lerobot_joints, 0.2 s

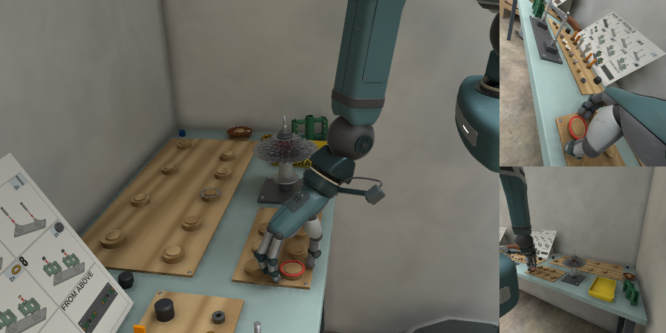R joints -36 44 127 -28 0, 433 290 17, 1 1 -100, 81 59 1, 54, tips 15 12 124, 24 81 125, 7 81 125. Torso joints 630. Base. Camera 329 951 533, 22 -87 -44, -97 -22 -5
{"j1.pos": -36.0, "j2.pos": 43.6, "j3.pos": 127.0, "j4.pos": -28.4, "j5.pos": 0.0, "grip.pos": 56, "thumb_x.pos": 15.2, "thumb_y.pos": 12.1, "thumb_z.pos": 124.3, "index_x.pos": 23.7, "index_y.pos": 81.2, "index_z.pos": 125.3, "middle_x.pos": 6.7, "middle_y.pos": 81.3, "middle_z.pos": 125.1, "t1.pos": 629.7, "forward.pos": 0.0, "left.pos": 0.0, "turn_left.pos": 0.0}

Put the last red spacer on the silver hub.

{"j1.pos": -35.9, "j2.pos": 43.4, "j3.pos": 127.0, "j4.pos": -28.3, "j5.pos": 0.0, "grip.pos": 57, "thumb_x.pos": 15.3, "thumb_y.pos": 12.0, "thumb_z.pos": 124.3, "index_x.pos": 23.5, "index_y.pos": 82.0, "index_z.pos": 125.5, "middle_x.pos": 6.6, "middle_y.pos": 81.9, "middle_z.pos": 125.1, "t1.pos": 629.7, "forward.pos": 0.1, "left.pos": 0.0, "turn_left.pos": 0.0}
